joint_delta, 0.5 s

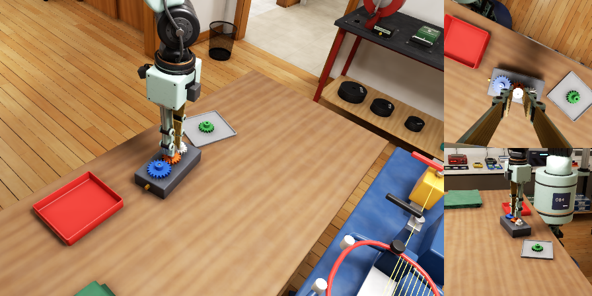R joints 38 35 119 0 26 34, 547 -408 109, 0 0 -100, 95 30 0, 27. Torso joints 162. Camera 73 -873 736, 61 39 -68, 64 -76 13

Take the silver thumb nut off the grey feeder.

R501501497503506064473
